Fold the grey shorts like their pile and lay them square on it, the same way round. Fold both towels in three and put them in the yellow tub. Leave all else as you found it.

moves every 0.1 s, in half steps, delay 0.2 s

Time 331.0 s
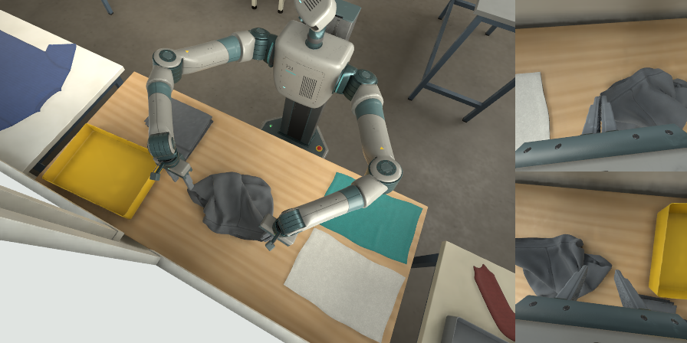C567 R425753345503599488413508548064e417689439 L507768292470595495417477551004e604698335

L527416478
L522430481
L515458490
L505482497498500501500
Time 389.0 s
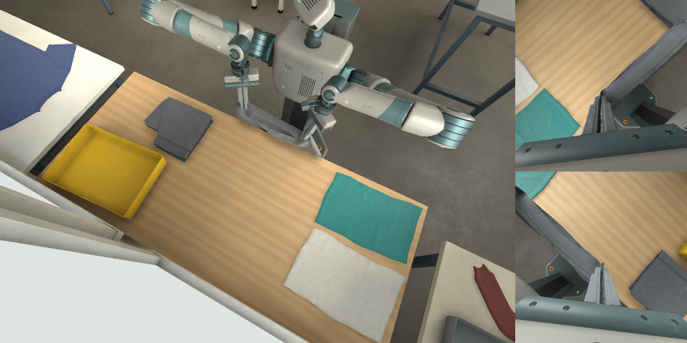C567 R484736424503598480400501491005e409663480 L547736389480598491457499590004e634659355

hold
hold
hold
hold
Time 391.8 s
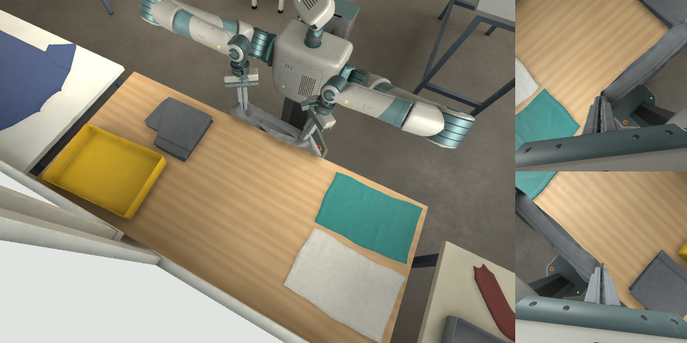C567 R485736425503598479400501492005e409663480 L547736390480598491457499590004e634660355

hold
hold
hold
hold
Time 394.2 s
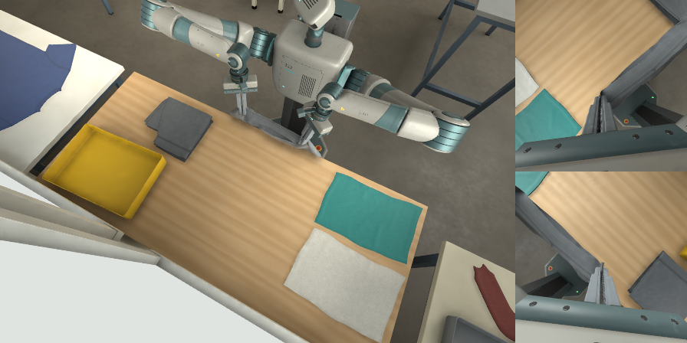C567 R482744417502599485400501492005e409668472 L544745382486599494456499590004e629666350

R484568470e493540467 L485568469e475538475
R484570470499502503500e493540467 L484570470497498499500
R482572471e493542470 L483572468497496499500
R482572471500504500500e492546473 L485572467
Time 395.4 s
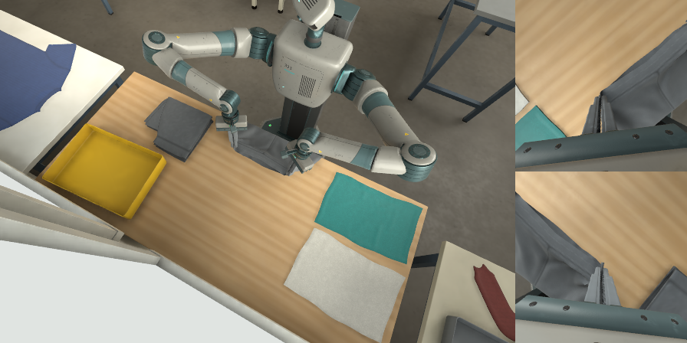C567 R472776398501598481400500497005e404690459 L534776363484598491451500587004e621687339

R467534443484502500500 L468534442490498515500e501532493
R467532443485502501500 L470532441492496514500
R464526438485504501500e497528495 L468524438491496512500
R464518433485504501500e499520494 L465516432491498512500
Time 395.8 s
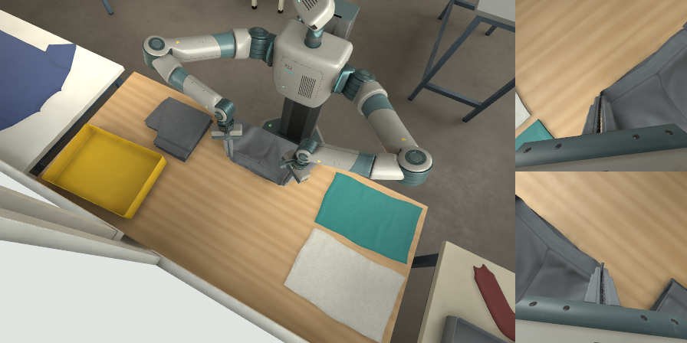C567 R466782388501596473400501498005e403696460 L528782353476596487450500587004e622693337

R461510428487502500500 L463508429491498512500
R461508428487502500500 L461506428492498511500
R459506429487502500500 L462506425492496511500
R461506428487504500500 L460506426492498511500
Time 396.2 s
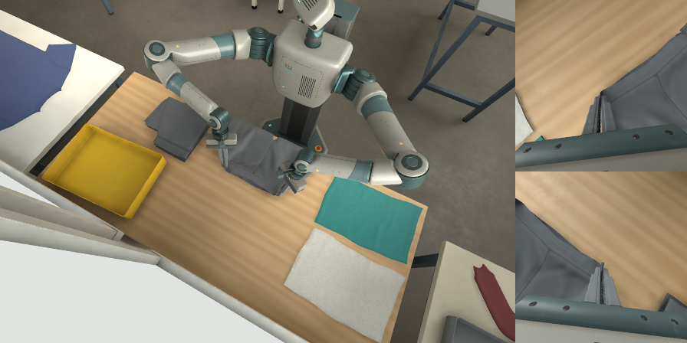C567 R459786375500594465400500500005e402700459 L521786340470594482448500586004e621697337

R460506431487502500500e504516486 L462506427492498511500e485520494
R462508430487502500500 L463506429492498511500e481518494
R462506430487502500500 L463506429491496509500e478518494
R462506430488504502500 L463506429491496509500e478520494
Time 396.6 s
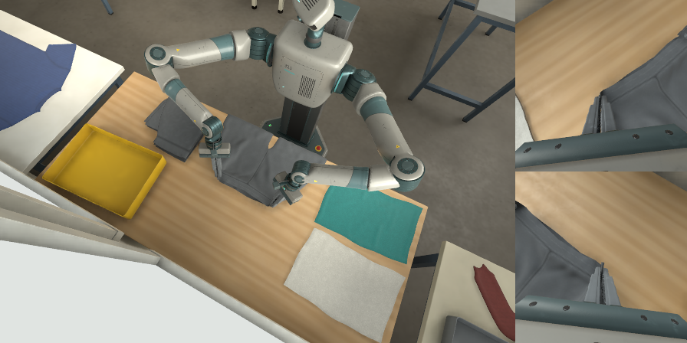C567 R453788365500591459400501501005e403703457 L515787330465591479448499585004e619700336

R461506428489504501500 L461506428491496509500e474520494
R460506426489504501500 L462506425493496508500e469518494
R460506426 L462506425495496507500e465516494
R461506428492504502500 L462506427494496506500
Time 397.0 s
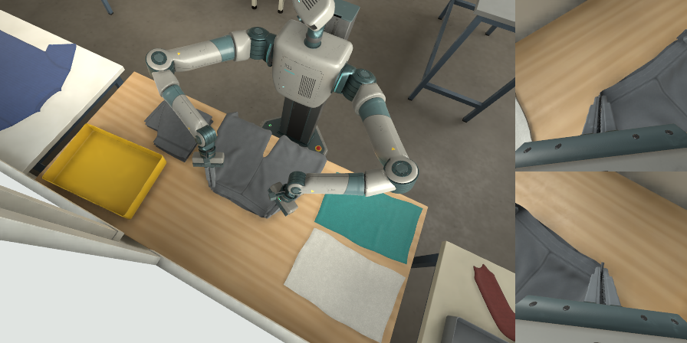C567 R445789351499588453400501503005e404706453 L507789316460588475446500584004e615703335

R461506428494504501500 L461506428
R461506428492504502500 L462506427494496506500
R461506428492504502500 L461506428
R461506428492504502500 L462506427495496507500
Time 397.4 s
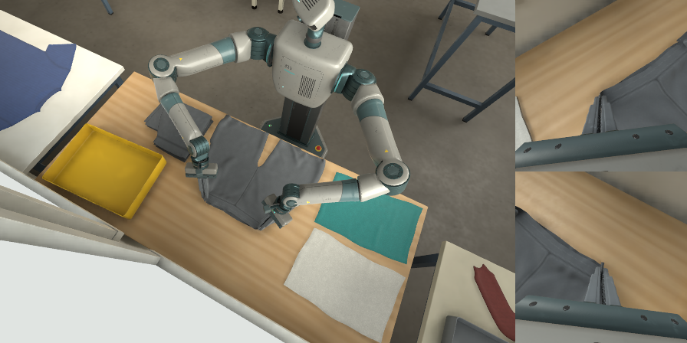C567 R439791340498587450400500505005e407709447 L501791304459587472444500583004e609706334

R461504428494504501500e526520456 L461504428494496506500e449520498
R463504432494504501500e526518461 L464506431494496506500
R474502453e521516468 L474500453
R487500475e513512482 L489500476
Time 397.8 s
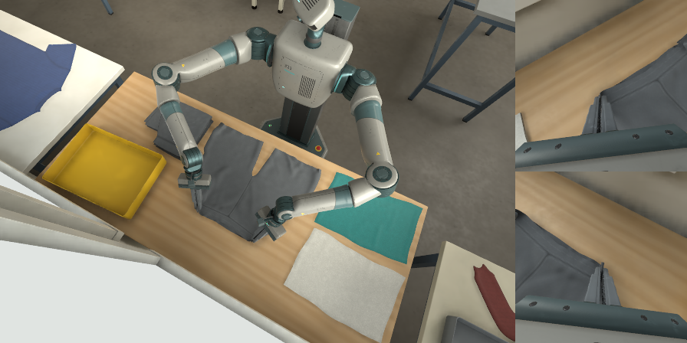C567 R431792327497585447400500507005e410712441 L494792292456585470443500582004e601709334

Re507504492 L497498495498498501500
hold
hold
hold
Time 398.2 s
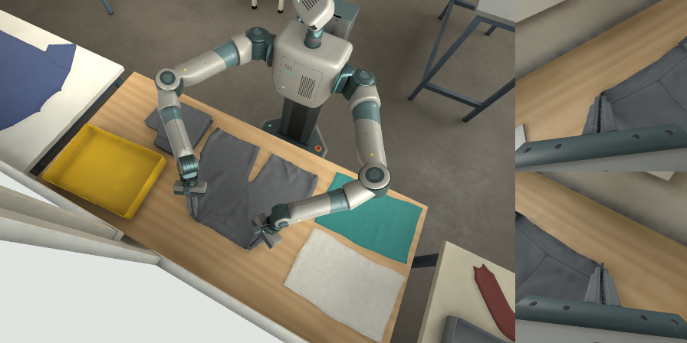C567 R429793322496584446400500508005e412713439 L491793287456584468442500582004e599711334

R496502505504514500514
R492504507511526499533
R491504509511528499500
R490500510511522499519
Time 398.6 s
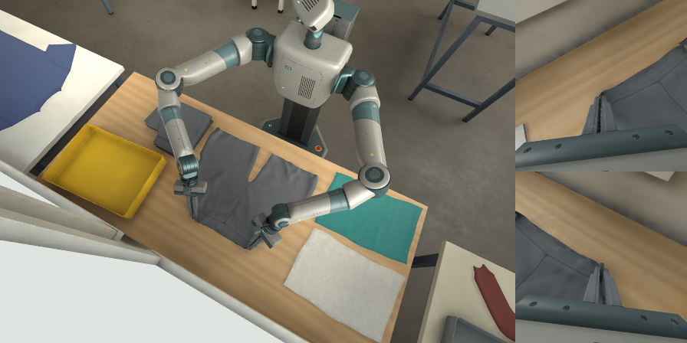C567 R428793323493585448401500514038e412712438 L491792287456584468442500581004e599711334

R489500513506516499500
R491496512506512499500
hold
hold
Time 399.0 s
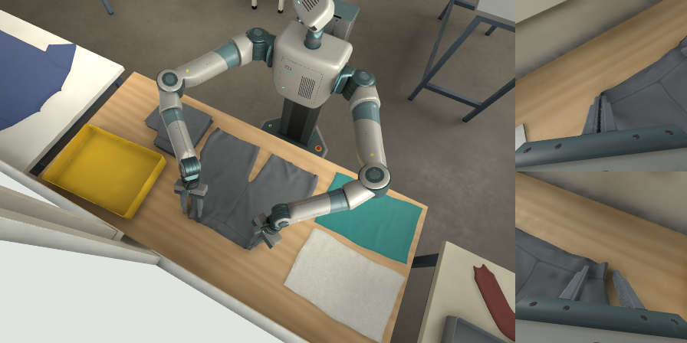C567 R426793324488588453403500525057e414711436 L491792287456584468442500581004e599711334

R499498503
hold
hold
hold
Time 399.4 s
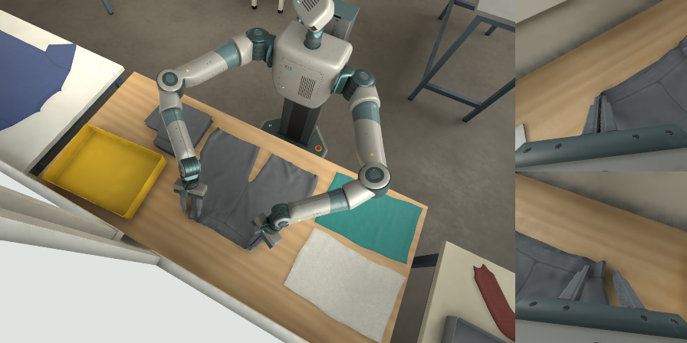C567 R426793325488588455404500526057e414711436 L491793287456584468442500581004e599711334

R502462517503500501500
R502426533506500499500
R503394544508500498500e488438527
R510394547510500497500e491436525
R541422546510502497500e501446511
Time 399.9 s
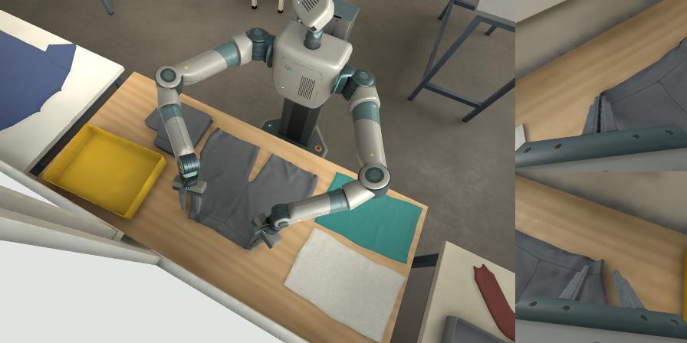C567 R426784329488589457404500526057e412705439 L491793287456584468442500581004e599711334

R579456544511504496500e512464493
R606482545511506496500e523472476
R617490543513506495500e530474468 L503498501
R620490544513506495500
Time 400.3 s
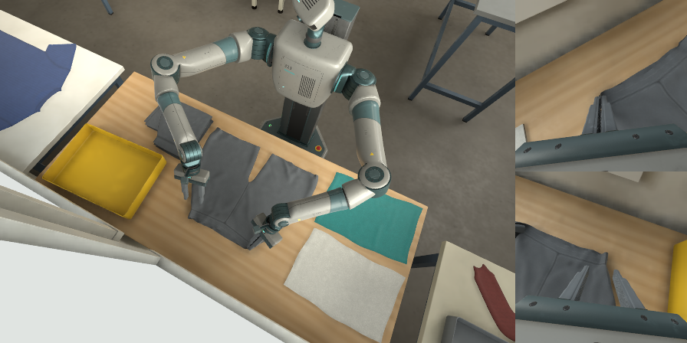C567 R439774337489592463404500529057e413697440 L491793287456584468442500581004e599710334

R621492546513506495500
R619492547511506496500
R618490545512506498500
R618490545513506495500e545480457
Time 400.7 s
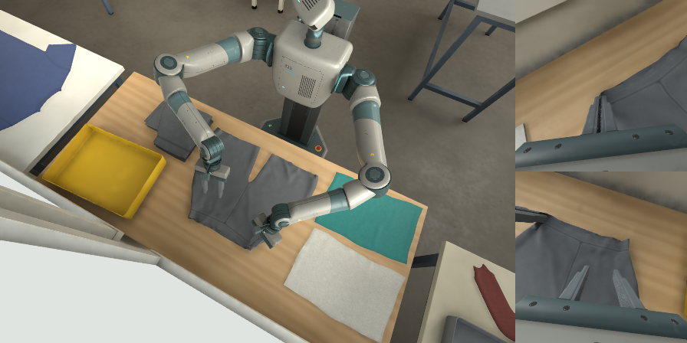C567 R457773343490595469405501532057e418692434 L491792287456584468442500581004e599710334

R620490544513504495500e552478453
R618492545513504495500
R618492545513504495500
R618492545513506495500
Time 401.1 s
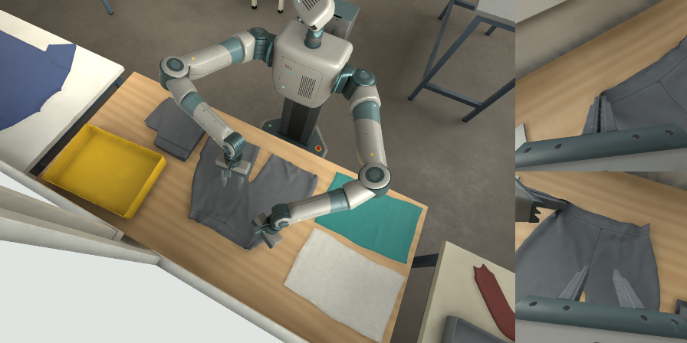C567 R480771350492597477406500535057e426688427 L491793287456584468442500581004e599710334

R617490543511506496500
R618490545511506496500e567486452
R617492543511506496500e570488453
R616500537511506496500e573498451
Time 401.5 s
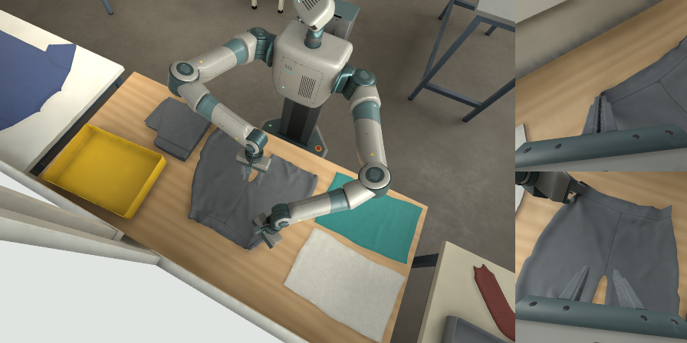C567 R500770357493598484408500539057e437685419 L491792287456584468442500581004e599710334

R615510526509506495500e578506451
R615518519509506495500
R614520517507504496500
R614520517507504496500
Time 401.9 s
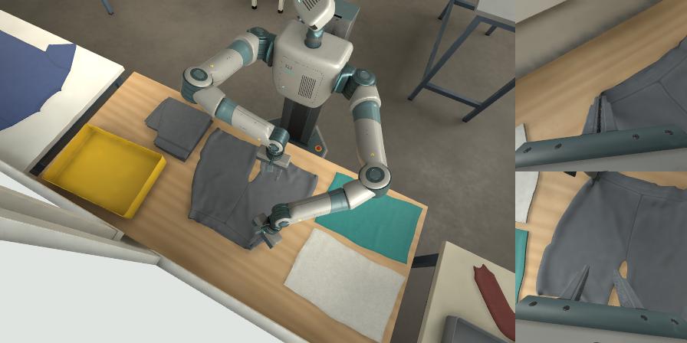C567 R518772361495599489409500542057e450684410 L492793287456584468442500581004e599710334

R614520517507504496497
R614520517506506494500
R614520517506506494500e590522465
R614520517506506494500e590522469
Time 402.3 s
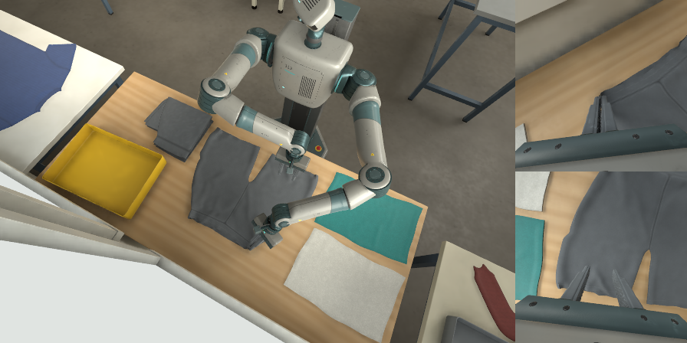C567 R540776363497600494411500545054e465688402 L492792287456584468442500581004e599710334

R614520517507506496500e594526472
R614520517507506496500e596530475
R607518517505506497500e591528480
R575512512503504496500e566520487
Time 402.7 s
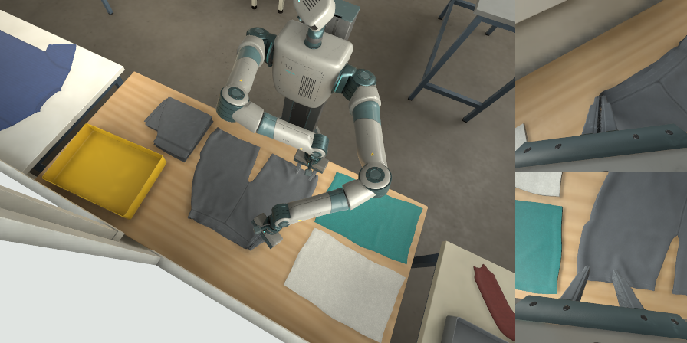C567 R557779365498600499412499548054e482691397 L492793287456584468442500581004e599710334

R539504508
R509500504
hold
hold
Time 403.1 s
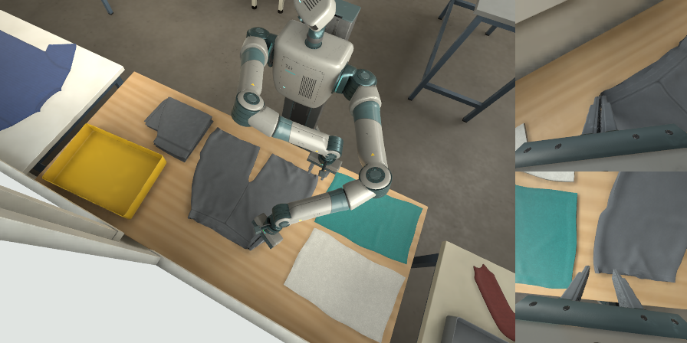C567 R567781366500600500413500549054e490693395 L492792287456584468442500581004e599710334

hold
hold
hold
R497498504
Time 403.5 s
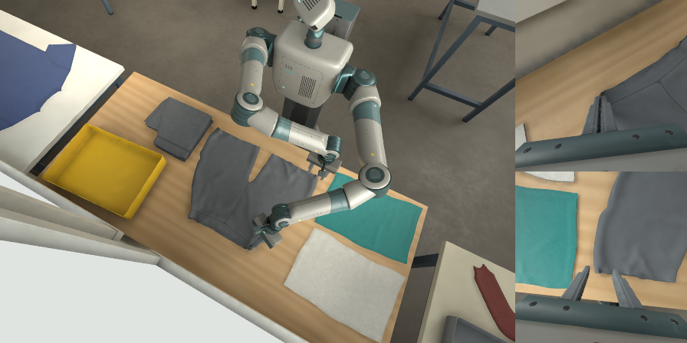C567 R567781366500600500413500549054e490693395 L492792287456584468442500581004e599710334

hold
hold
hold
R501518502
R502538504
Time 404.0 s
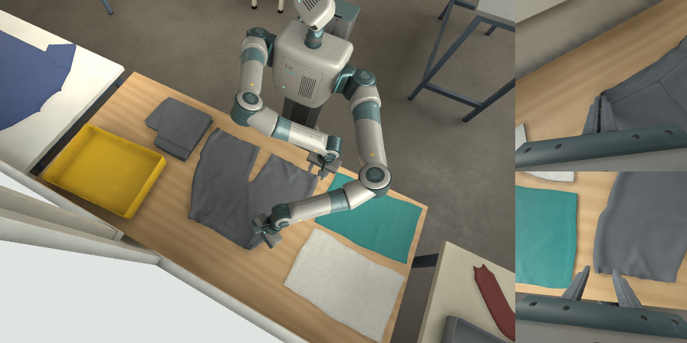C567 R567781366500600500413500549054e489693395 L492792287456584468442500581004e599710334

R502556504
R504560503
R504560503
R502556504
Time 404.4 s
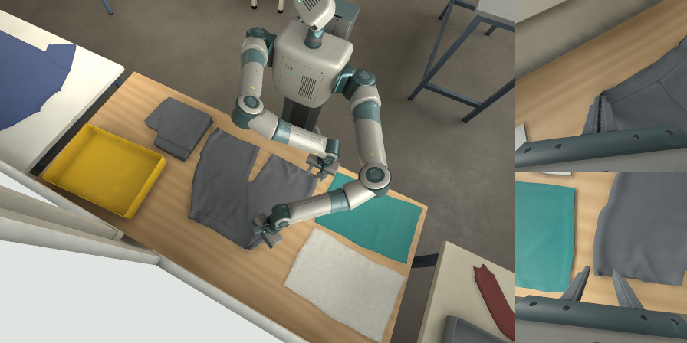C567 R567790366500600500413500549054e490698394 L492793287456584468442500581004e599710334

R501538502
hold
hold
hold
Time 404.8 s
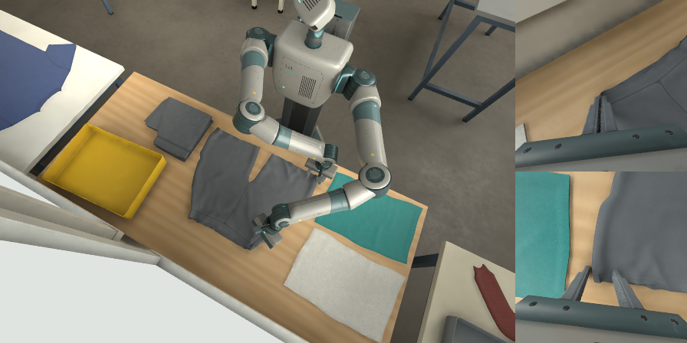C567 R568796366500600500413500549054e491703393 L492792287456584468442500581004e599710334

hold
R499500503500500500482
hold
hold
R501500502499500498497
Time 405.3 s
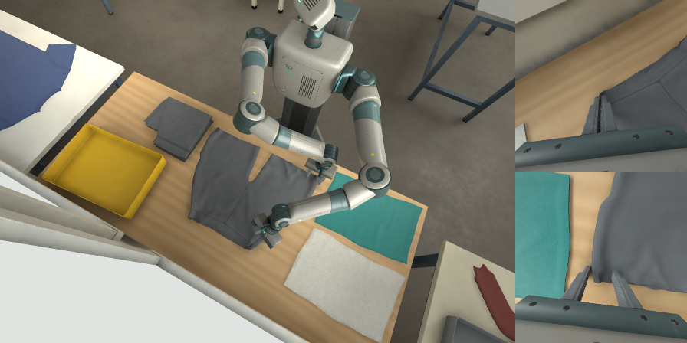C567 R568796366499600500413499549036e492703393 L492793287456584468442500581004e599710334

hold
hold
hold
R499502503500500500490
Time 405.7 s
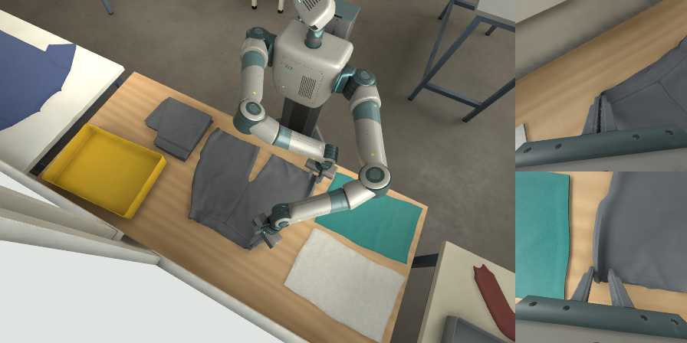C567 R568796366500600500413500549034e491703393 L492792287456584468442500581004e599710334

R499502503500500500490
R499500503500500500494
hold
hold
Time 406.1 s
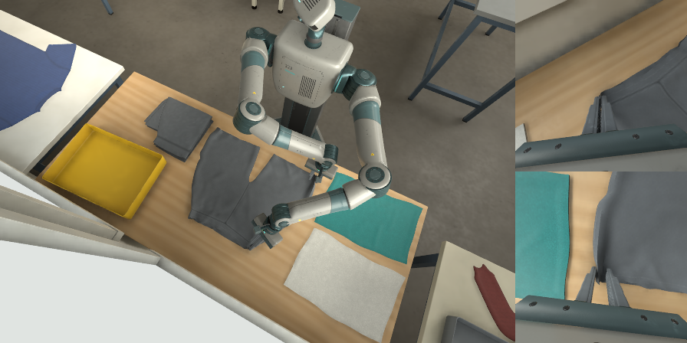C567 R568796366500600500413499550024e492703393 L492792287456584468442500581004e599710334

hold
R501500502499498498491
R501500502499498498491
R499502503500500500495
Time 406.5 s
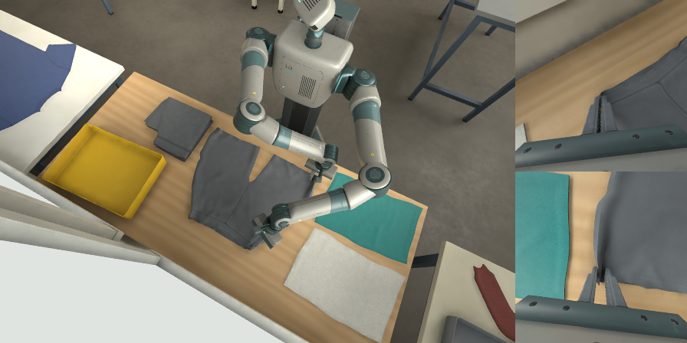C567 R568796366500600500413500549009e492703393 L492792287456584468442500581004e599710334

hold
hold
hold
hold
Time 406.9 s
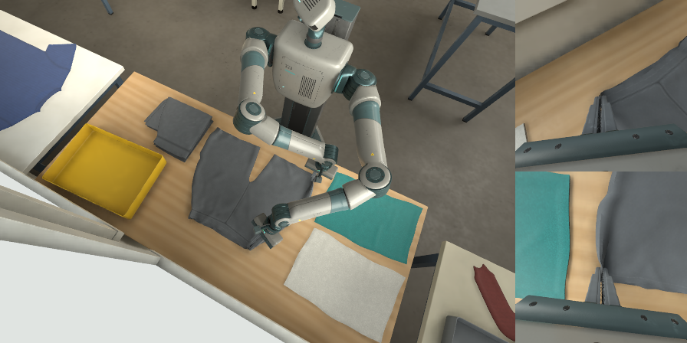C567 R568796366500600500413500549004e492703393 L492792287456584468442500581004e599710334

hold
R490476508 L497488504500498500500
R483450511e479464507 L494478506500496500500
R478428514 L492468507500494500500
R476420518 L490464508500494500500
R476422518500500500500 L492464507500494500500
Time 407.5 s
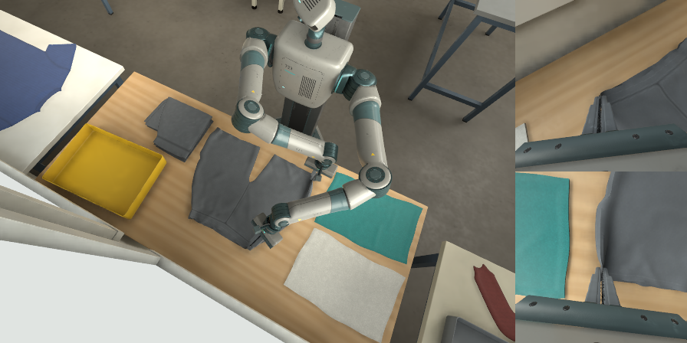C567 R565789367500600500413500549004e489698394 L491789288456584468440500580004e598709334

R473422517 L490464508498494501500
R465422519 L485464510498490501500
R455422527 L478460514500488500500
R447420531e442446527 L471456518500486500500
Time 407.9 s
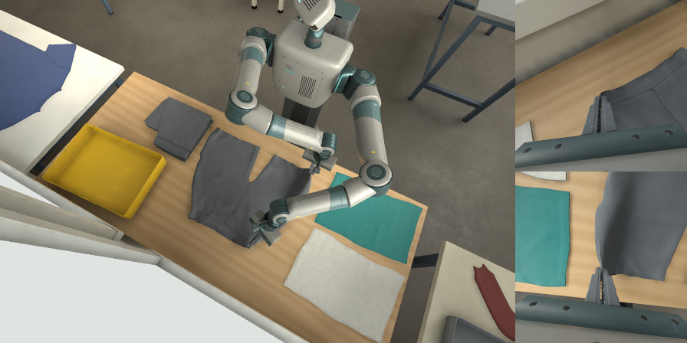C567 R561777370500600500413500549004e483690397 L490784288457584466437500578004e598706334

R442420532 L469456519500484500500
R442420532 L471458518500484500500
R444422531 L473458517499484498500e459474509
R445434532498500496500 L472462515499484498500e456472511
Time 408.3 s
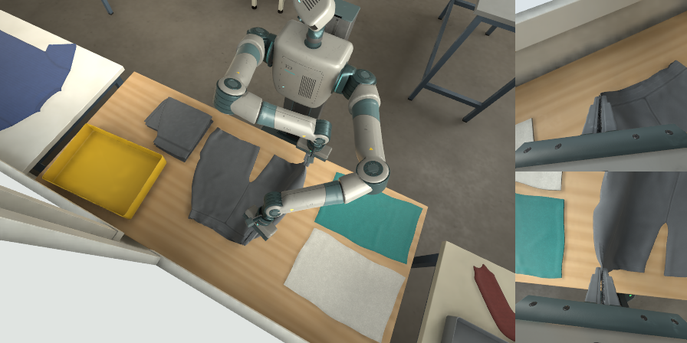C567 R551762375500600500413500549004e473680402 L484777291461584462430500571004e592701335

R443444533496500493500 L471470518496484497500
R441452534495500491500 L469474519496484497500
R440454533497500490500 L469476519495484496500
R442454532497500490500 L470476516495484496500
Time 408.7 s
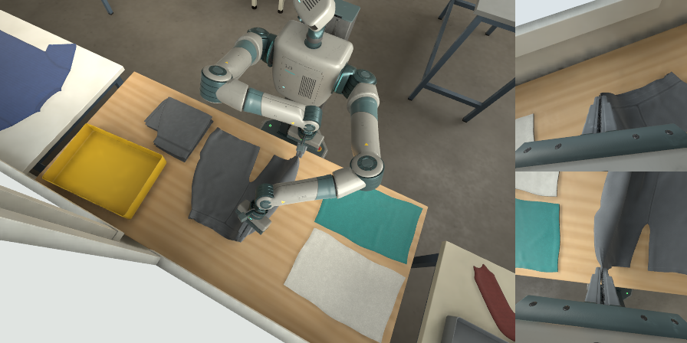C567 R542753380503600497413504549004e461675409 L480772294465584458424501565004e585696337

R442456532497500490500 L470476516495486496500
R443454533494500489500 L470474516496486497500
R445458532495500491500 L473476517496486497500
R461468524496500493500 L483482514
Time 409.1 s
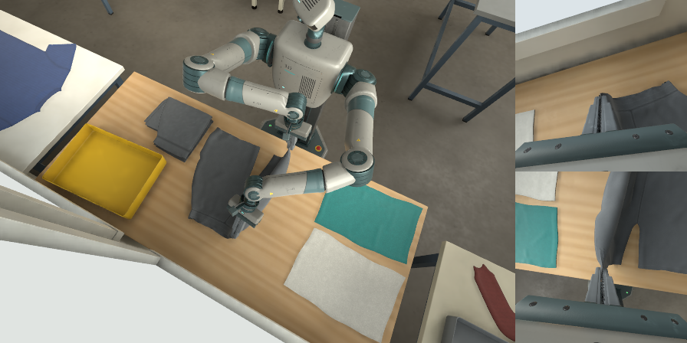C567 R532746385509599495414511549004e447673417 L475768296471584454419504559004e577694340

L490490508499494498500
L499496503
hold
hold
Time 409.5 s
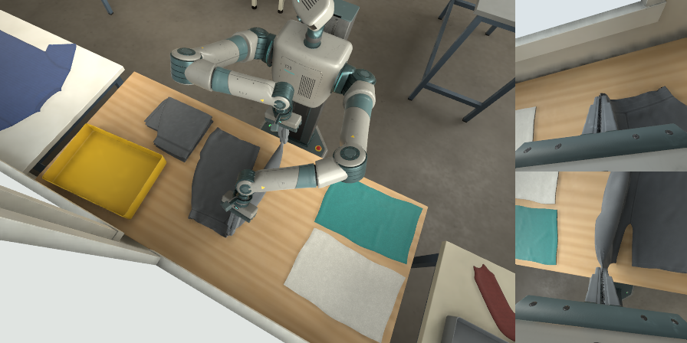C567 R527742388512599493414514549004e440672422 L472766298474584452416506555004e573692341

hold
hold
hold
L499498503
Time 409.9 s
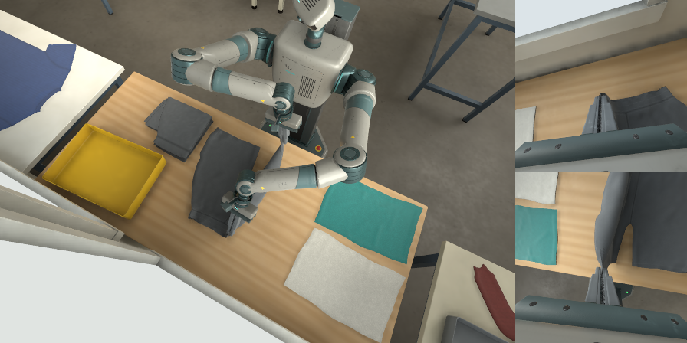C567 R527742388512599493414514549004e440672422 L472766298474584452417506555004e573692341

hold
hold
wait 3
B500492500
B500477499
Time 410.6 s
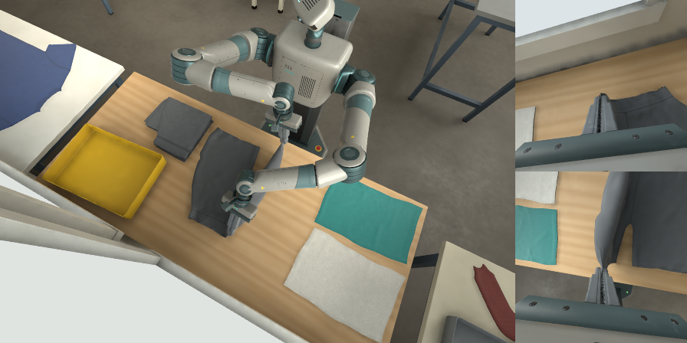C567 R527742388512599493414514549004e440672422 L472767298474584452417506555004e573692341

B500461499
B500451499
B500447499
B500452499
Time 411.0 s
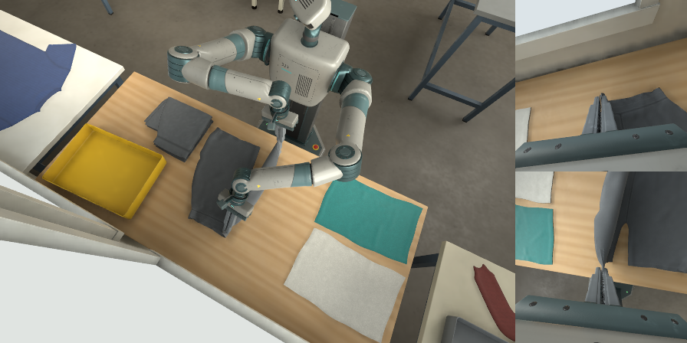C567 R516742395512599493414514549004e428672430 L460767305474584452417506555004e560692348

B500464499
B500481500
hold
hold
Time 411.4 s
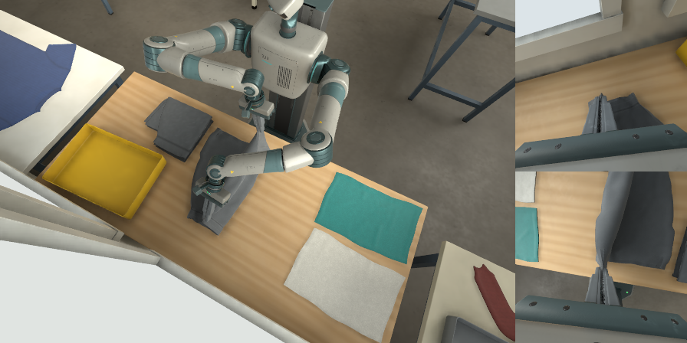C567 R501742403513599493414515549004e415672437 L445766313475584452417507555004e547692356

hold
hold
hold
hold
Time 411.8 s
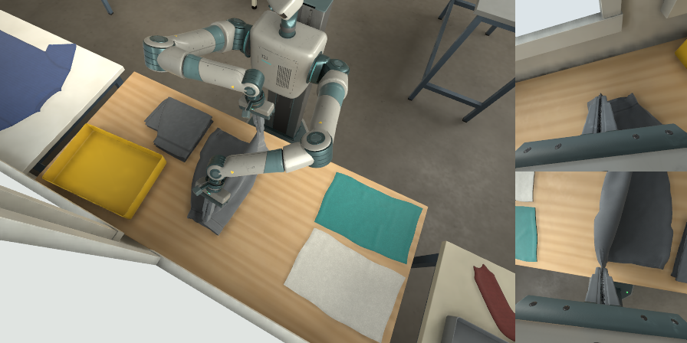C567 R503742402512599493414513549004e415672437 L447767312474584452417505555004e547692355

hold
hold
hold
hold
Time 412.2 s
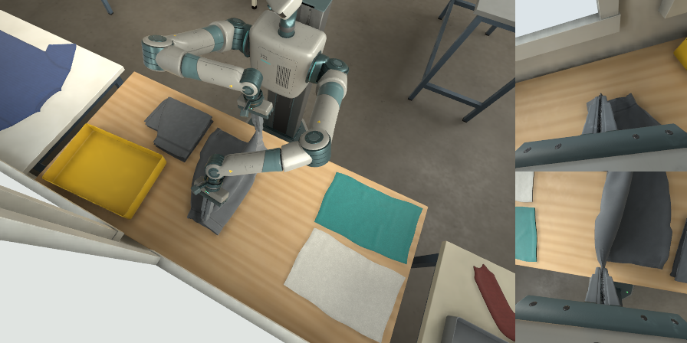C567 R502742402512599493414514549004e415672437 L446767313474584452417506555004e547692355

hold
hold
hold
hold
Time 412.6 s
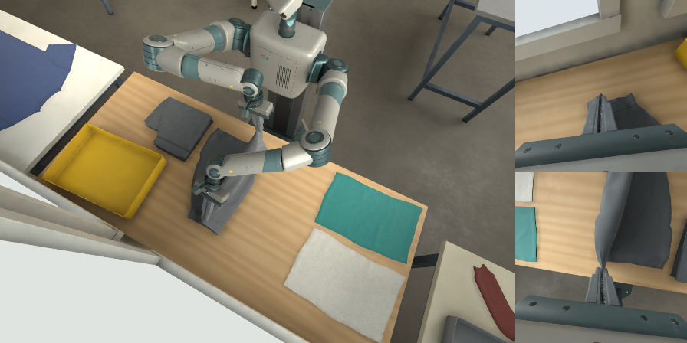C567 R502742402512599493414514549004e415672437 L446767312474584452417506555004e547692355

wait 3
R480510513496500493500 L492502507498496496500
R461520524493500488500 L485506510497492495500
R444530531490500482500 L478510514495490491500
R439530534490500482500 L475510513495488491500
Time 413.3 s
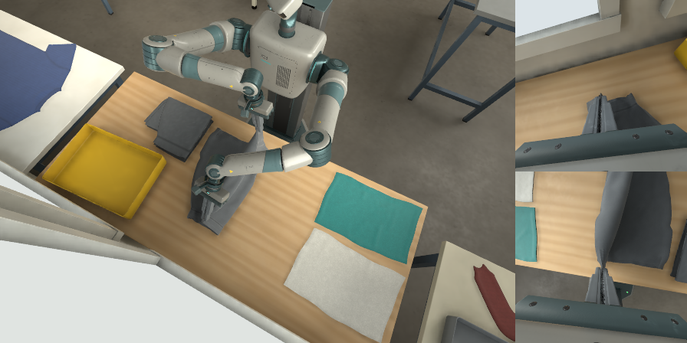C567 R501743403513599492414516549004e410674440 L446767313475584452416506554004e544693356

R440530533490500482500 L475510513495490491500
R443530533490498482500 L479510511495488491500
R443530533490498482500 L482510512495490491500
R440532533492498481500 L480510513495488491500
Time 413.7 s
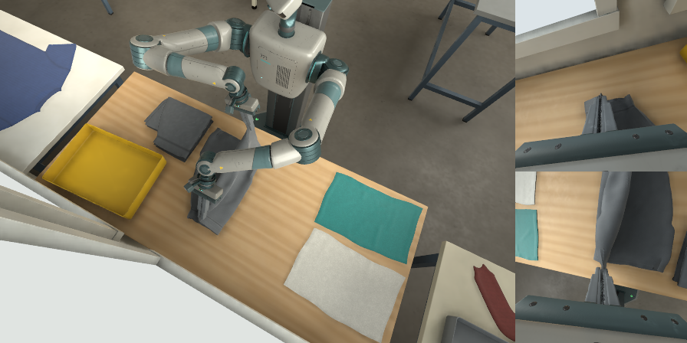C567 R489749409525596485417529547004e394684451 L441769315484584448413513548004e535694360

R442540532492500481490 L480514513495488491500
R442548532493500483500 L480520513495488491500
R444556531491500484500 L480526513494490489500
R444556531490500482500e442580611 L481528511495490491500
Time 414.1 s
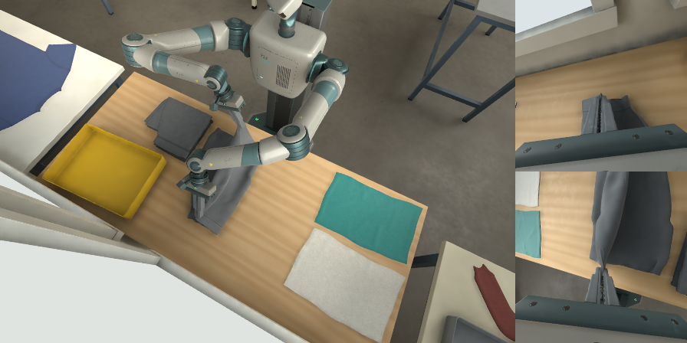C567 R480755414534592481420539545004e380697467 L438772317491583445411518542004e526696364

R444556531490502482500e447578620 L481526511495490491500
R444556531490502482500e456572624 L481526511495490491500
R444556531490500482500 L482526512495490491500
R446556530490500482500 L481526511495490491500
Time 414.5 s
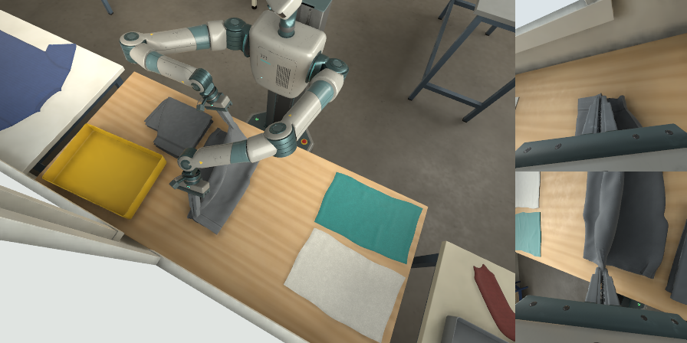C567 R469766420545586475425551542004e371710487 L434777319500582443410525536004e516701369

R446558527490500482500 L484528509495490491500
R449562528491500484500 L485532510494492489500
R451564527492500486500 L487532509494494489500
R453564526491500487500 L487534509494494489500
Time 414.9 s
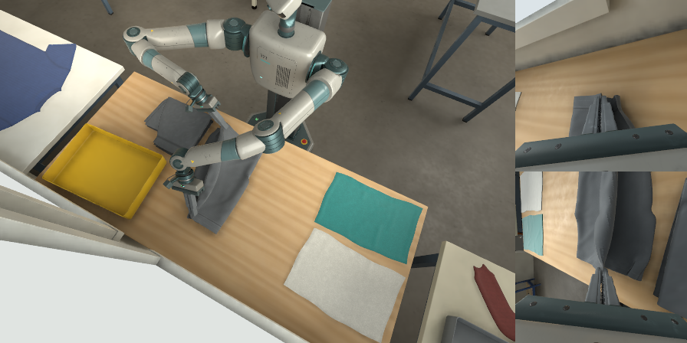C567 R459776425553579470431561539004e368721509 L430782321508580441410531530004e507708376

R453564526491502487500 L486532508494492489500
R453562523492502486500 L489532508494492489500
R467542518494502489500 L494522506
hold
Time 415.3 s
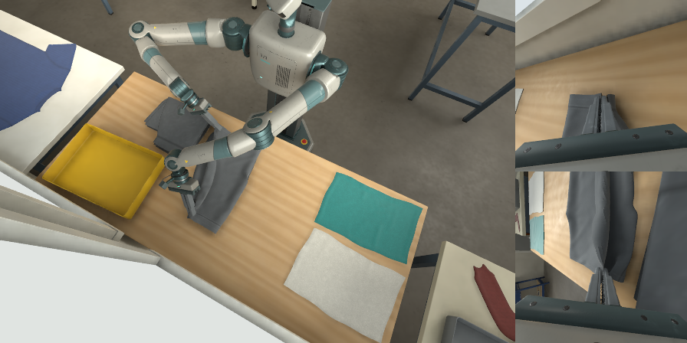C567 R452786429559574467436568536004e369727525 L428788322515578440410537526004e497717386

L503500501499500498500
R504498500
hold
L504498503
